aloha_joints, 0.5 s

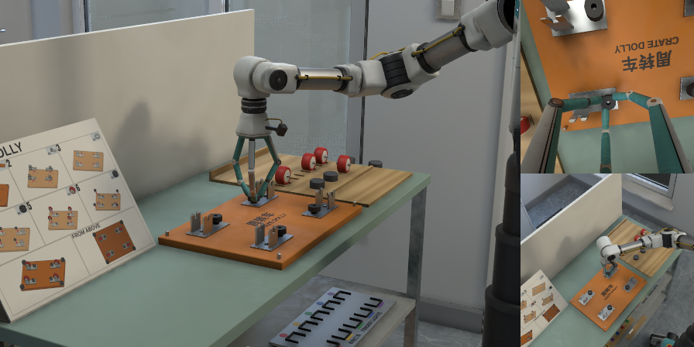R joints 53 31 -61 88 59 -96 10, 618 -183 42, 0 0 -100, 80 60 0, 22, tips 0 -16 198, 19 6 199, -14 4 198. Torso joints 470. Base. Camera 142 1662 636, 23 -93 -27, -97 -24 0
[0.929, 0.545, -1.063, 1.542, 1.022, -1.672, 0.179, 0.12, 0.000, -0.016, 0.198, 0.019, 0.006, 0.199, -0.014, 0.004, 0.198, 0.470, 0.000, 0.000, 0.000]

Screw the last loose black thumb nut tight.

[0.933, 0.544, -1.068, 1.538, 1.027, -1.670, 0.139, 0.04, 0.001, 0.002, 0.192, -0.016, 0.000, 0.186, 0.008, -0.011, 0.188, 0.470, 0.000, 0.000, 0.000]
